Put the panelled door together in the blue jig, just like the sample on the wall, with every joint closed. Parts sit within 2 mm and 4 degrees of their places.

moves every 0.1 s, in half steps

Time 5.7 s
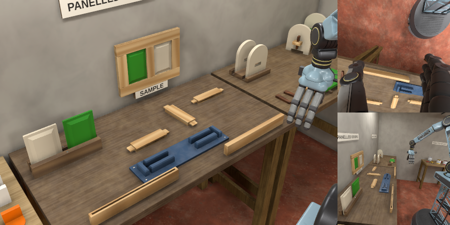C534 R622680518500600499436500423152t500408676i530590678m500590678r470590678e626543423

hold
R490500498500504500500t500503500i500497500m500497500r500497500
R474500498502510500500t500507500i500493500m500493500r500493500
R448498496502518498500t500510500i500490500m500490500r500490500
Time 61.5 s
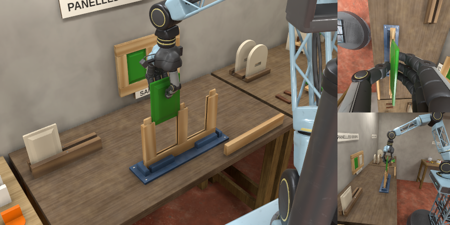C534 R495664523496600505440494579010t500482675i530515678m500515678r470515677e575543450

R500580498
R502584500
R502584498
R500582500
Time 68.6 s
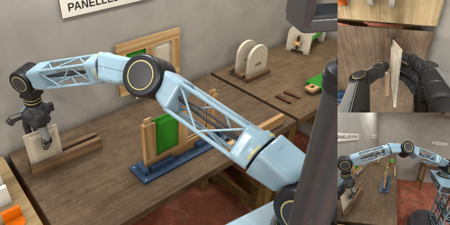C534 R380711515496600506439493579021t500476675i530521678m500521678r470521678e487618466

Rt500504501i500495500m500495500r500495500
Rt500504500i500494500m500495500r500495500
R500498500t500505500i500494500m500495500r500495500
Rt500501500i500499500m500495500r500495500
Rt500505498i500497499m500498499r500499499
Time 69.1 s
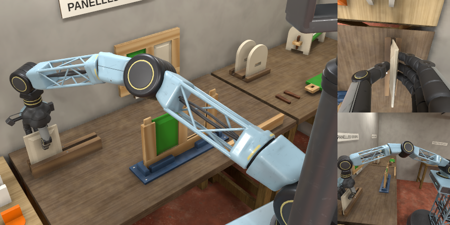C534 R380711515496600506439493579013t500479677i530516679m500515679r470515678e487618466

Rt500514494i500493497m500494497r500495498
R500494500t500523490i500488495m500490495r500491496
R500482500t500524489i500487495m500488495r500489496
R500464500i500487495r500488495
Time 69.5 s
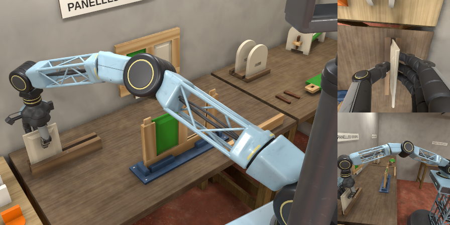C534 R379709515496600506439493579010t500481676i530515678m500515678r470515678e487618466

R502446500m500487495
R508432504
R522430512
R542436524
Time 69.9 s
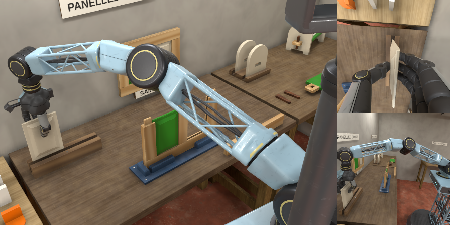C534 R382696517496600506439492578010t500481676i530515678m500515678r470515678e489611466

R566442537
R588446545e576432537
R598448547e586430537
R602452543e588430529
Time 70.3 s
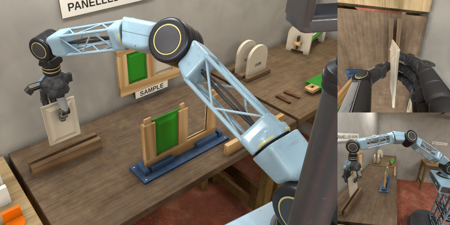C534 R400685526495600506438492578010t500481676i530515678m500515678r470515678e504596472

R604454537e588430521
R608458533e588434515
R610460533e588436511
R612462529498502498500e588440505
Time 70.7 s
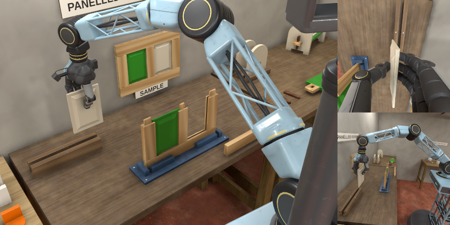C534 R423677533495600506439492578010t500481676i530515678m500515678r470515678e523582475

R612462525e586444501
R612464523
R612464521
R614466519
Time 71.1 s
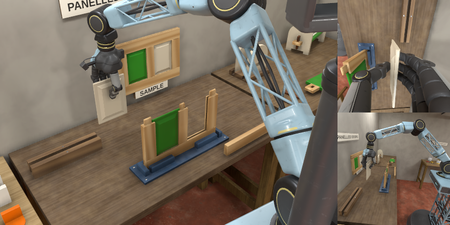C534 R446670538495600506439492579010t500481676i530515678m500515678r470515678e541569474

R614466517
R616468517e584456481
R614468515e582460479
R614468513e578460473
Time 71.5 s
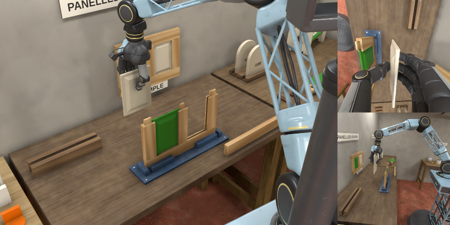C534 R471663541495600506439492579010t500481676i530515678m500515678r470515678e559559470

R614468513e572462467
R616468511e570464465
R616470511e568468463
R616468511
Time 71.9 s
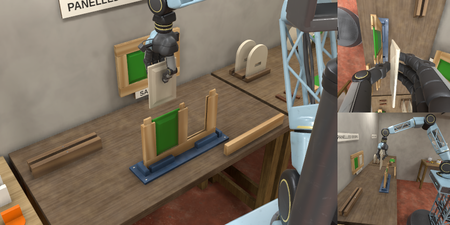C534 R495657544495600506439492579010t500481676i530515678m500515678r470515678e574551462

R614468511500500500500
R612468511
R608470509
R590474509e542486472
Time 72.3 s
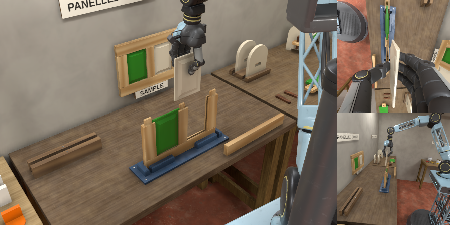C534 R518650546495600506439492579010t500481676i530515678m500515678r470515678e585545453

R564482505
R538488504
hold
R502498500
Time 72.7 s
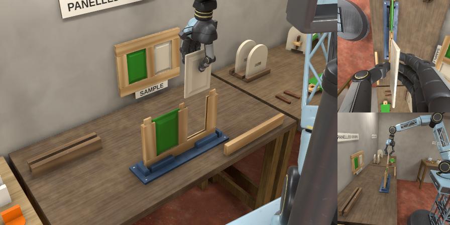C534 R525648546495600506439492579010t500481676i530515678m500515678r470515678e590544450

hold
hold
R500502498
R500508498498500498500
R500518498
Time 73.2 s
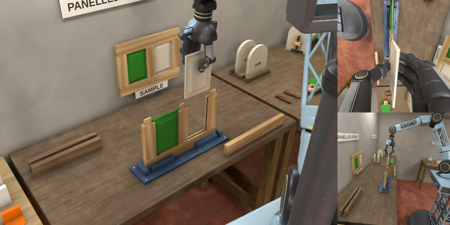C534 R525649546496600506439493579010t500481676i530515678m500515678r470515678e589544451

R500524500
R500528500
R500528500
R500528500
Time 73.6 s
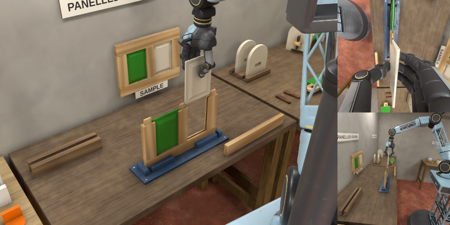C534 R525655547496600505439494579010t500481676i530515678m500515678r470515678e589546453

R500522498
R500514498
R500506500
R500502500
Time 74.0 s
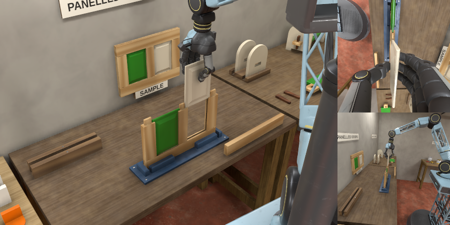C534 R525659546496600505439494579010t500481676i530515678m500515678r470515678e589547454

hold
hold
R500510500
R500526500
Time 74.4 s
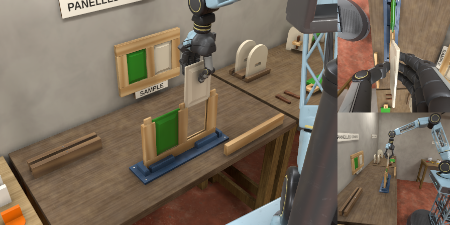C534 R525660546496600505439494579010t500481676i530515678m500515678r470515678e589547454

R502550500
R500568500e504520530
R500580498e504526536
R502584500e500526536
